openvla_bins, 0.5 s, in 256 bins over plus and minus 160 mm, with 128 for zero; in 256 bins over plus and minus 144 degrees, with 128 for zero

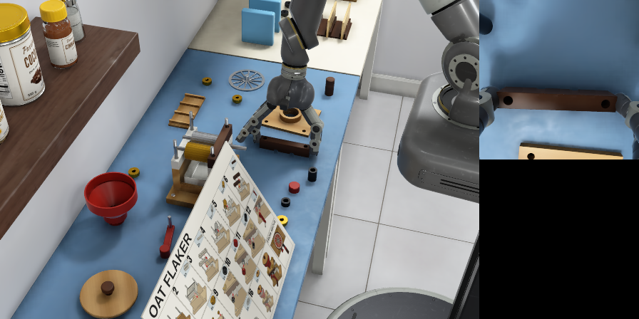R 112 -47 1637, -8 87 49, -95 -21 22, 121, tips 0 -75 176, 30 105 171, 0 69 178, -30 101 174. Base. Camera 1098, -1 -74 -67

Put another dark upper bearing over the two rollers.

120 96 95 129 134 133 178 128 128 128 128 124 130 128 128 128 128 126 129 128 128 128
